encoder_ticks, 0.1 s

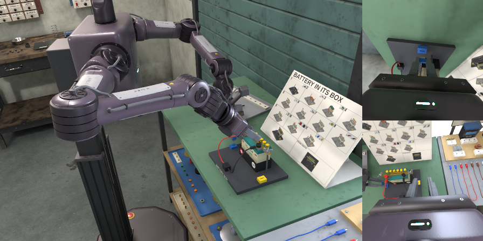R joints 42 98 -48 130 -39 -12 -76, 495 -317 265, 68 19 -71, 27 -96 0, 26. L joints 79 24 -104 92 -46 -7 81, 487 -46 76, 13 -42 -90, 95 30 -1, 18. Torso joints 839. Base. Camera 283 -1086 814, 0 85 -52, 100 -5 -8
2531,3164,1503,3527,1602,1910,1185,26,2945,2319,869,3089,1527,1966,2968,18,839,0,0,2048

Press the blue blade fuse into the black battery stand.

2531,3163,1504,3528,1602,1910,1186,26,2939,2312,866,3079,1533,1967,2957,0,839,0,0,2048
